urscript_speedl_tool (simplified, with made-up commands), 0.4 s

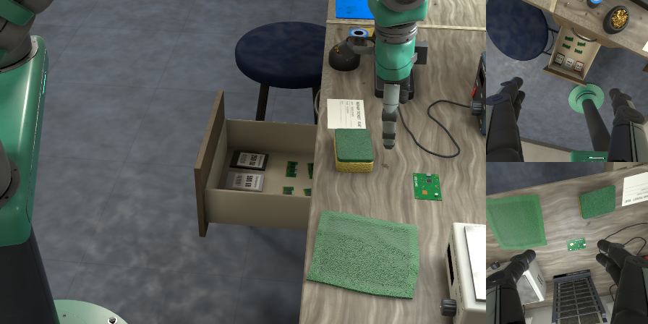R 225 622 897, 10 99 5, 25 -7 96, 95, tips 0 -58 146, 12 54 147, -12 54 147. L 40 575 1461, 0 100 0, 19 0 -98, 126, tips 0 75 145, 12 -74 147, -12 -74 147. Camera 1553, -1 62 78, 100 2 0

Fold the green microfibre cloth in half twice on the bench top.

right: speedl(in_tool([0.064, -0.108, 0.054, -0.20, -0.29, 1.41]), a=5)
right: rq_move(120)
right: set_thumb([0.000, 0.024, 0.000])
right: set_index([0.000, -0.035, 0.000])
right: set_middle([0.000, -0.035, 0.000])
left: speedl(in_tool([0.000, -0.001, 0.000, 0.00, 0.00, 0.00]), a=5)
left: rq_move(0)
left: set_thumb([0.000, 0.000, 0.000])
left: set_index([0.000, 0.000, 0.000])
left: set_middle([0.000, 0.000, 0.000])
